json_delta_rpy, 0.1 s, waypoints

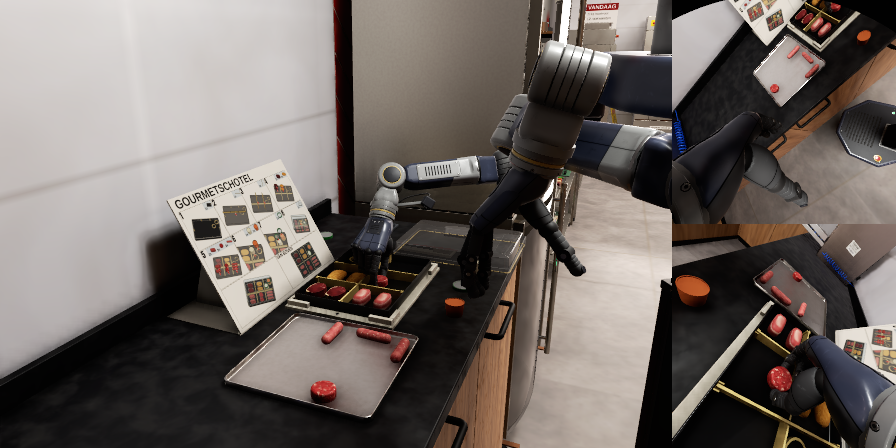R 410 -368 30, 0 -1 -100, 50 87 0, 20, tips 16 22 124, 15 72 125, 6 44 69, -10 41 62, -21 40 56. L 304 185 272, -30 22 -93, -76 53 37, 96, tips 15 12 123, 21 -106 124, 4 -106 125, -13 -107 122, -28 -104 102. Base. Camera 567 792 549, -5 -95 -31, -100 6 -3

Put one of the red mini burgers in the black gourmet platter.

{"right": {"position": {"x": 0.1, "y": 0.5, "z": -1.7}, "grip": 0.17, "thumb": {"thumb_x": -0.6, "thumb_y": 2.3, "thumb_z": -0.7}, "index": {"index_x": -0.5, "index_y": -3.3, "index_z": -0.9}, "middle": {"middle_x": -0.1, "middle_y": 0.0, "middle_z": 0.6}, "ring": {"ring_x": -0.1, "ring_y": -0.9, "ring_z": 1.3}, "little": {"little_x": 0.4, "little_y": 0.1, "little_z": -0.1}}, "left": {"position": {"x": -0.2, "y": 0.1, "z": 0.0}, "rotation": {"roll": -0.3, "pitch": -0.1, "yaw": 0.1}}, "base": {"forward": -0.2, "left": 0.2, "turn_left": 0.0}}
